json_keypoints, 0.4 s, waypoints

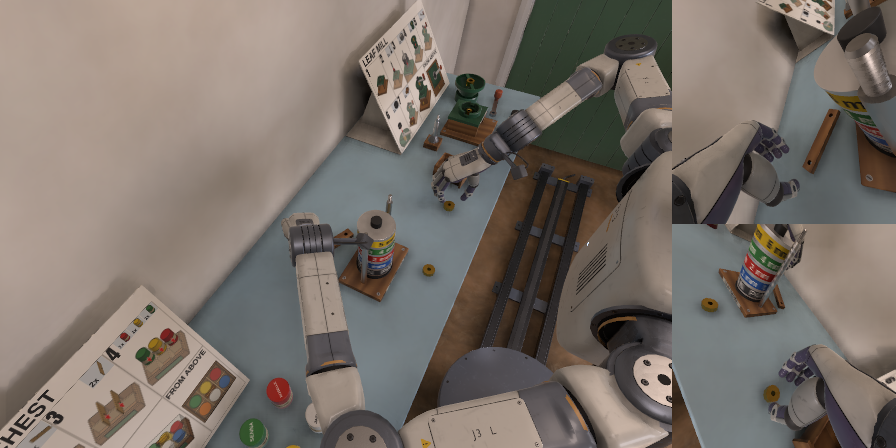R 404 -211 902, 0 0 -100, 87 50 1, 39, tips 15 20 124, 21 74 125, 4 75 125, -13 75 122, -27 77 109. L 634 122 938, 19 1 -98, -59 80 -10, 40, tips 15 -19 124, 21 -74 125, 4 -74 125, -12 -75 122, -28 -76 110. Base. Camera 311 505 1657, 33 -52 -79, -87 -50 -3
{"right": {"points": [403.2, -211.2, 1021.6, 377.9, -225.4, 901.5, 429.3, -195.9, 901.8], "thumb": [15.3, 20.0, 124.3], "index": [21.0, 73.9, 125.2], "middle": [4.3, 74.6, 124.9], "ring": [-12.6, 74.9, 121.5], "little": [-27.4, 77.1, 109.1]}, "left": {"points": [611.8, 121.0, 1055.9, 616.5, 146.5, 935.0, 652.0, 98.4, 941.1], "thumb": [14.9, -19.1, 124.5], "index": [20.7, -74.2, 125.2], "middle": [4.2, -74.2, 125.1], "ring": [-12.1, -74.9, 122.0], "little": [-28.1, -76.4, 109.6]}, "base": [0.0, 0.0, 0.000]}

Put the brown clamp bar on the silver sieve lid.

{"right": {"points": [403.7, -211.8, 1021.3, 378.1, -226.1, 901.2, 429.8, -196.4, 901.4], "thumb": [15.3, 19.7, 124.3], "index": [21.0, 74.1, 125.2], "middle": [4.3, 73.8, 124.6], "ring": [-12.6, 74.8, 121.5], "little": [-27.6, 77.9, 109.1]}, "left": {"points": [609.0, 128.3, 1021.7, 618.9, 154.5, 901.1, 649.0, 102.1, 907.5], "thumb": [14.8, -19.1, 124.5], "index": [20.7, -74.3, 125.3], "middle": [4.3, -74.3, 125.1], "little": [-27.9, -75.8, 109.4]}, "base": [0.0, -0.2, 0.000]}
